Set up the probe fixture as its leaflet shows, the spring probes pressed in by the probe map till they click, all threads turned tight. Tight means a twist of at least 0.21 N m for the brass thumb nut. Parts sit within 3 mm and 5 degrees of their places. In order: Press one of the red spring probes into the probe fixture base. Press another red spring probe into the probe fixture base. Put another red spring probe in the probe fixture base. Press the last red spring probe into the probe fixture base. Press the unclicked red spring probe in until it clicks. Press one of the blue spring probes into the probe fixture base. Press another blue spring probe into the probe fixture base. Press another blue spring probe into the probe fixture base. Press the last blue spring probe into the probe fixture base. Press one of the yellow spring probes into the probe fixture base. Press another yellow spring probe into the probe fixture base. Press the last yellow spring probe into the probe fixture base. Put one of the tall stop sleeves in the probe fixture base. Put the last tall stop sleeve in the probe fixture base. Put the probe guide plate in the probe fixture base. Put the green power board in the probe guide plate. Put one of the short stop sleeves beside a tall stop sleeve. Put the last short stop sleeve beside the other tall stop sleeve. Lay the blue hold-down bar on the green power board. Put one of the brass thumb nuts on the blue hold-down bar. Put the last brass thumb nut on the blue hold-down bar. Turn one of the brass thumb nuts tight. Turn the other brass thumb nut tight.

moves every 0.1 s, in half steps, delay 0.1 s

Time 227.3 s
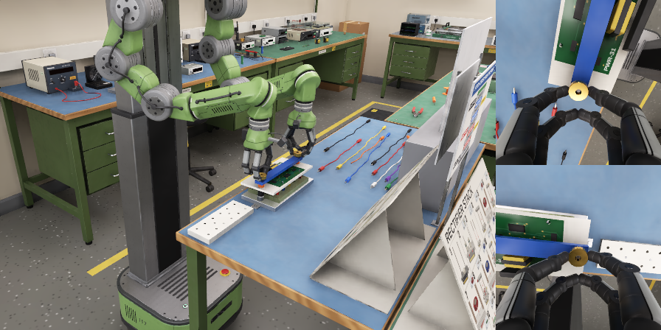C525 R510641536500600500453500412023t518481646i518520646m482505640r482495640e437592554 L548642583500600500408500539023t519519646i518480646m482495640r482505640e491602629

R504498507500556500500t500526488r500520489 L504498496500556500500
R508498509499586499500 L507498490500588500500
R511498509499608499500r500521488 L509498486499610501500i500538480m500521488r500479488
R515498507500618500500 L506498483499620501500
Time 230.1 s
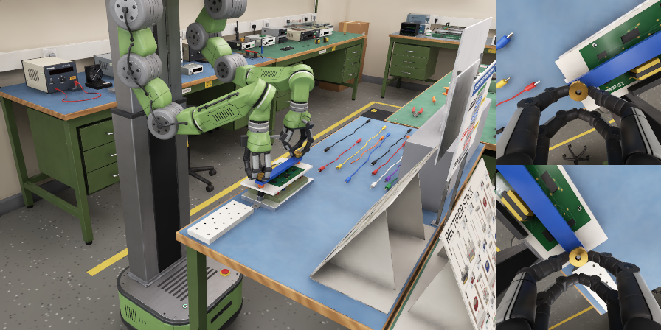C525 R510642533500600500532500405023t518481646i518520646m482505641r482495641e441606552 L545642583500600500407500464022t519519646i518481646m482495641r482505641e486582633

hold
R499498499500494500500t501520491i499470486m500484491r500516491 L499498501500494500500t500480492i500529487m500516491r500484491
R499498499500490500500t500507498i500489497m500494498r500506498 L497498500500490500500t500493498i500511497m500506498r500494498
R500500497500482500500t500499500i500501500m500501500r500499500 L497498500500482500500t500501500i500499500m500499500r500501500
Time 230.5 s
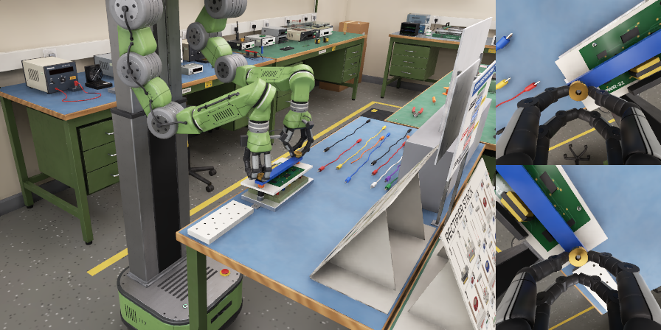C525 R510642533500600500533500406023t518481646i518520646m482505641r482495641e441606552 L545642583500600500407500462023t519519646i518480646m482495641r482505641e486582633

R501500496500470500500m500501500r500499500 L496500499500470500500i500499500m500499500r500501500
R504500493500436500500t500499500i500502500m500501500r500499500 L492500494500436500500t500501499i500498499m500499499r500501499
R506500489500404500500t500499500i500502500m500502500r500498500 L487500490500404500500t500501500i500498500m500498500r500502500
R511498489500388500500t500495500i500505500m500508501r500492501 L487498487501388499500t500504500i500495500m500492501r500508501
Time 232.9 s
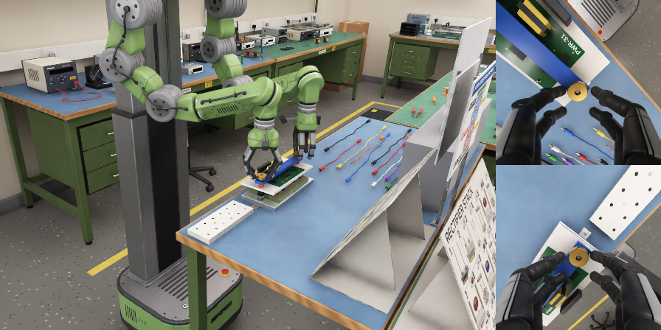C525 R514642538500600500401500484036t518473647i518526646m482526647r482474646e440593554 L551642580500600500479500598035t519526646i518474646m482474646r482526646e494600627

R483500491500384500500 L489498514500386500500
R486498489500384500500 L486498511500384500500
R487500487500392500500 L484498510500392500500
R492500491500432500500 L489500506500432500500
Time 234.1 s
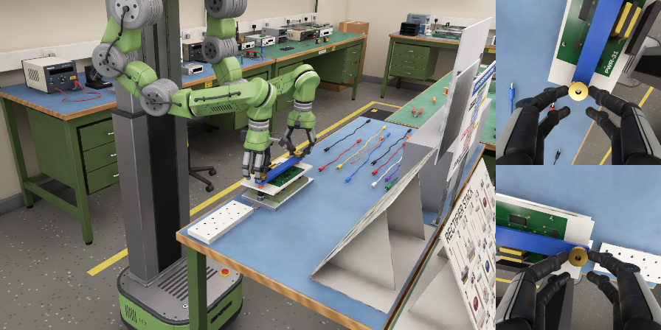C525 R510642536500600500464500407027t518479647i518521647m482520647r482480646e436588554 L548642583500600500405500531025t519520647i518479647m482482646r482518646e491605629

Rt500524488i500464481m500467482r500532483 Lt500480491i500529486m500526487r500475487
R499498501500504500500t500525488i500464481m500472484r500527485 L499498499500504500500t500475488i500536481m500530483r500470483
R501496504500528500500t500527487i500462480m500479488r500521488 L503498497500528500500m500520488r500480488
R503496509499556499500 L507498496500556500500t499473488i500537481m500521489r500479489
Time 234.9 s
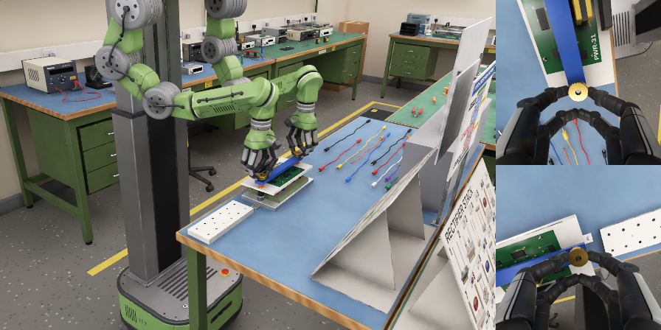C525 R512642538499600500414499449022t518481646i518520646m482505641r482495641e438591554 L550642581500600501445499583022t518519646i518480646m482495641r482505641e493603627

R517498503499614499500 L502498484499614501500
R517496500499614499500 L497498483499614499500
R516496496499614499500 L495498483499616499500
R514498492501614499500 L492498486500616500500
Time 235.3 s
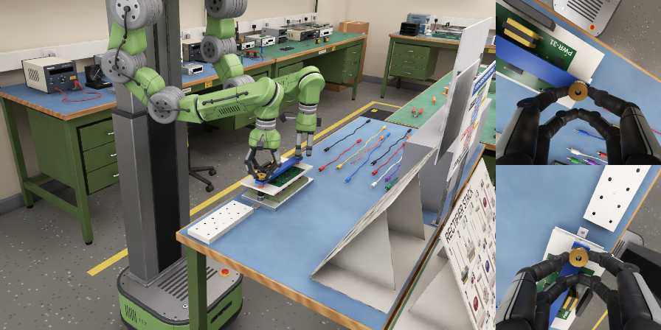C525 R515642538499600500404499529022t518482646i518520646m482505641r482495641e441594554 L551642578500600500525500597022t518518646i518480646m482495641r482505641e494600626

R513498490500614500500 L487498487500614500500
R510496487500614500500 L485498490500614500500
R507498485499612499500 L483500494500614500500
R504498484499614499500 L482500496500614500500t501475487i499538479m500521487r500479487
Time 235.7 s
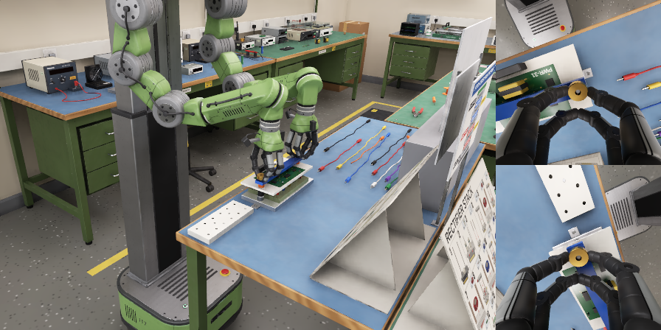C525 R518642536500600501456499590022t518482646i518520646m482505641r482495641e445596552 L549642574500600500588500547022t518518646i518480646m482495641r482505641e494597625

R500498483500614500500 L480498500500614500500
R497498483500614500500 L482498504500614500500
R493498484499612501500 L483500508500614500500
R492498486499612501500 L483500511500614500500
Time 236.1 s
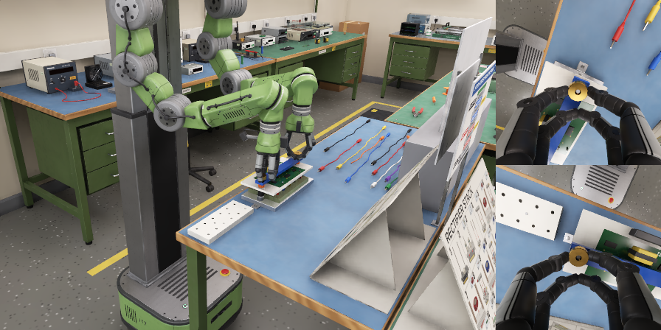C525 R518642532500600501536499593022t518482646i518520646m482505641r482495641e446599551 L545642574500600500594500467022t519518646i518480646m482495641r482505641e491595627

R487498487500614500500 L487498515500614500500
R485498490500614500500 L490498518500616500500
R483498494500614500500 L493498521500616500500
R483498497499614501500 L497498520500614500500i499538480
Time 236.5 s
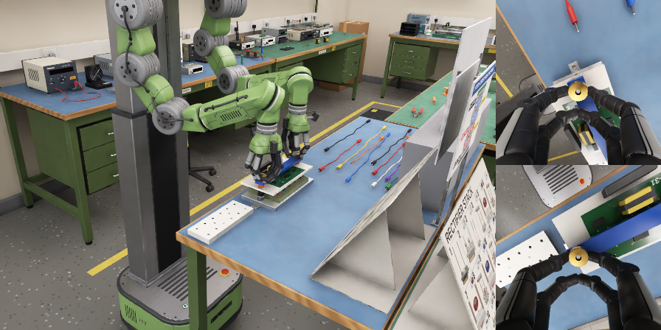C525 R515642530500600500593500538022t518481646i518520646m482505641r482495641e445602551 L542642576500600500539500408022t519518646i518480646m482495641r482505641e489592630

R483498500499614501500 L500498520500614500500
R483498503500612500500 L504498521499612499500e491472511
R486498506500600500500 L505498517499598499500
R489498506501582501500 L507498513500582497500
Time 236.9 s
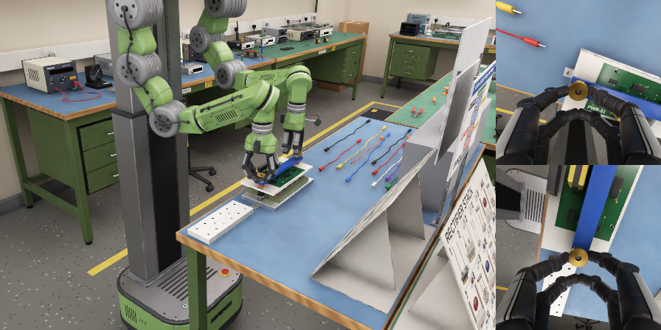C525 R512642530500600500591500459022t517481646i518520646m482505641r482495641e443604551 L542642580499600500460500408022t519519646i518480646m482495641r482505641e486588632

R491498506501564501500 L508498509501564499500
R493498504500548500500 L507498507500548500500
R497498503500528500500 L506498503499526499500
Rt502525488i499461479 L506498497499510499500
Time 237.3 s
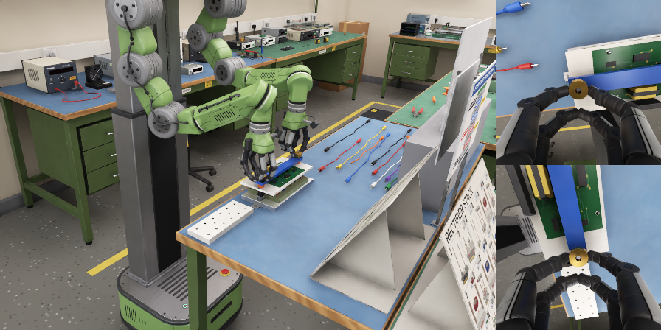C525 R511642531500600500569500428023t517481646i518520646m482505641r482495641e442605552 L543642582499600501428500430022t519519646i518481646m482495641r482505641e486585633

Ri499461479
R499498499i499461479
R499498499500504500500t502526488i498461479
R497498503500520500500i498461479
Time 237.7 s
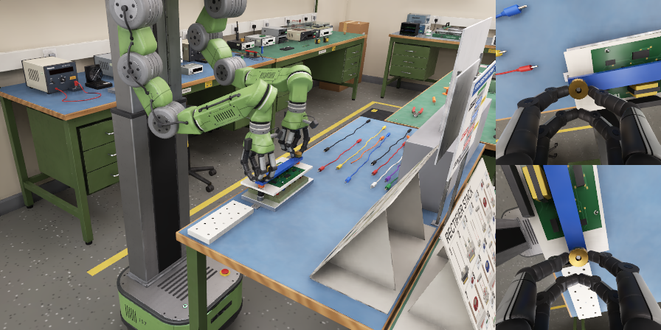C525 R511642531500600500566500425023t517481646i518520646m482505641r482495641e442605552 L543642583499600500425500433022t519519646i518481646m482495641r482505641e486585633

R496498504501536499500i498461479
R497498503501530499500i498461479
Ri498461478
Ri498461478
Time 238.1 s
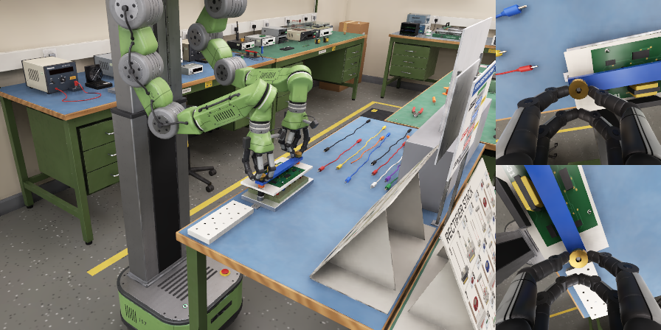C525 R511642532500600500552500415022t518482646i518519646m482505641r482495641e441606552 L543642583499600500425499433022t519519646i518481646m482495641r482505641e486585633

Ri498461478
Ri498461478 L504498496500504497500
Ri498462478 L507498499500520497500
Ri498462478 L508498500500534500500
Ri498461478 L507498499500526500500
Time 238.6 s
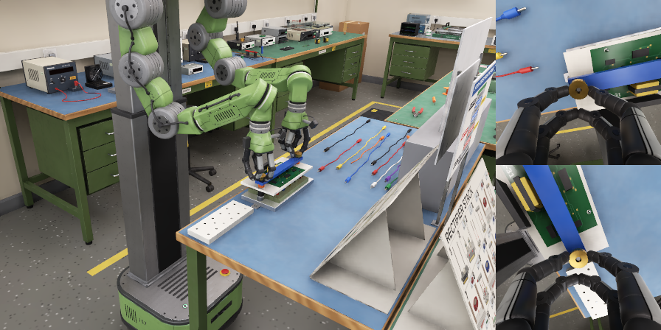C525 R511642532500600500552500415022t518482646i518519646m482505641r482495641e441606552 L543642583500600500422500438022t519519646i518481646m482495641r482505641e486585633

Ri498461478
Ri498462478
Ri498462479
Rt500520492i498470486m500484492r500516492 Lt499480492i500529487m500516491r500484491
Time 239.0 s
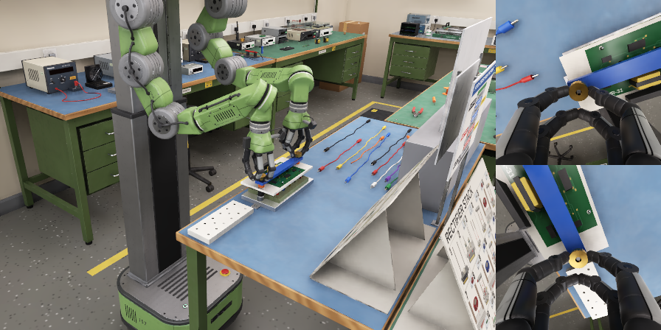C525 R511642532500600501552500415022t518482646i518519646m482505641r482495641e441606552 L544642583499600500415500447022t519519646i518481646m482495641r482505641e486584633

R494498497t500507498i499489497m500494498r500506498 L500496500t500493498i500511497m500506498r500494498
R494496497t500499500i500501500m500501500r500499500 L500494500t500501500i500499500m500499500r500501500
R494494497t500499500i500501500 L500494500t500501500i500499500m500499500r500501500
R494490497t500499499i500501499m500501499r500499499 L499488499t500501499i500498499m500499499r500501499
R494474497t500499499i500501499m500502499r500498499 L500472500t500501500i500498500m500498500r500502500
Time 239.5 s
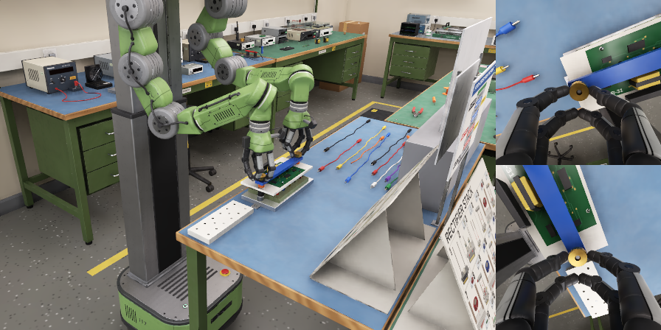C525 R510641532500600500552500414027t518478647i518522647m482507642r482493641e441606552 L544641582500600500415500447027t519522646i518479646m482493642r482507642e486584633

R493454496500496500500t500496499i500505499m500508501r500492501 L504458501500498500500t500505500i500495500m500492501r500508501
R482440481500480500500t500489500i500511500m500519504r500482504 L525452506500488500500t500511500i500489500m500480503r500519503
R471434464500462500500m500521505r500479505 L549454508500474500500t499511500i500490500m500479504r500521504
R462434450500448500500m500517504r500483504 L575458508500462500500t499506500m500483503r500517503
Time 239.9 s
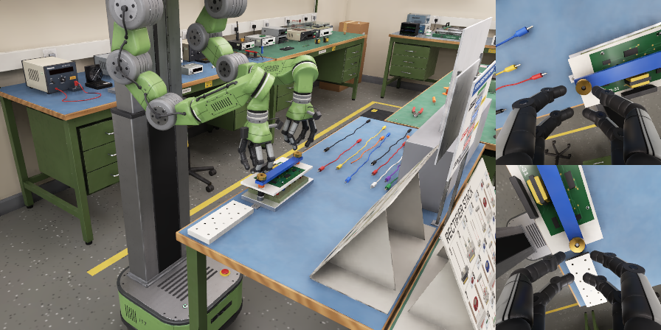C525 R508632529500600500560500420041t518471646i518528646m482518644r482482644e440599552 L548633583500600500418500442041t519529646i518472646m482481644r482518644e488581631

R460440444500444500500m500510502r500490502 L592462508500454500500m500490502r500510502
R468454453499452501500m500505501r500495501 L593466509500454500500r500505501
R478468469499466501500i500501500m500503500 L585472509501460499500
R487482484 L562478509501470499500
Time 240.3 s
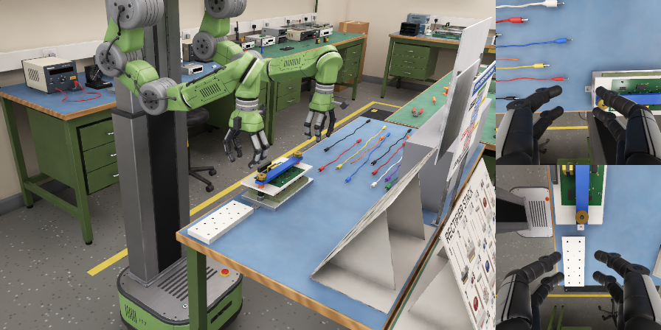C525 R501621519500600501584501446049t518467646i518532646m482531647r482468647e437587551 L566626584499600500440499420049t518533646i518468646m482468647r482532646e501577625

R496492496499494499500r500499500 L538484507500480497500m500499500r500501500
Rm500501500 L516490504500490497500
R497498503500500500500
hold
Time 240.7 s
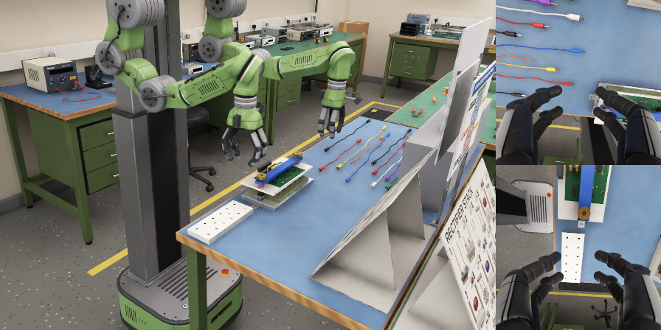C525 R500619518500600500587500450050t518467646i518533646m482533646r482467647e436585551 L574623585499600500451500413049t518533646i518467646m482467647r482533647e508575622

hold
R499500499 L500500500
hold
hold
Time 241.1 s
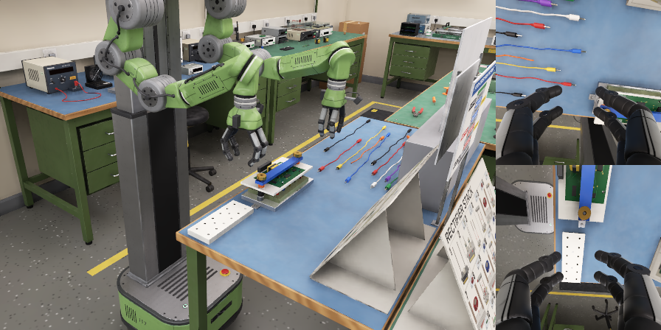C525 R500620517500600501586500450050t518467646i518533646m482533646r482467647e436584550 L574623585500600500451500413049t518533646i518467646m482467647r482533647e508575622

R499498501
hold
hold
hold
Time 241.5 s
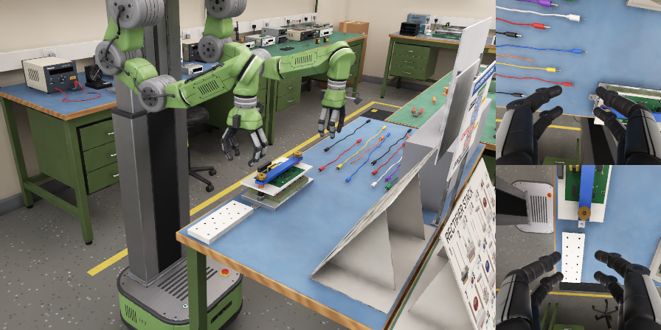C525 R500619518500600501586500450050t518467646i518533646m482533646r482467647e436584550 L574623585500600500451500413049t518533646i518467646m482467647r482533647e508575622

hold
hold
hold
hold
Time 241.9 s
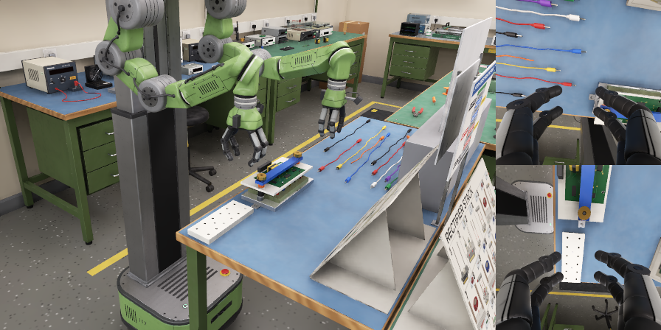C525 R500619517500600501586500450050t518467646i518533646m482533646r482467647e436584550 L574623585500600500451500413049t518533646i518467646m482467647r482533647e508575622

done
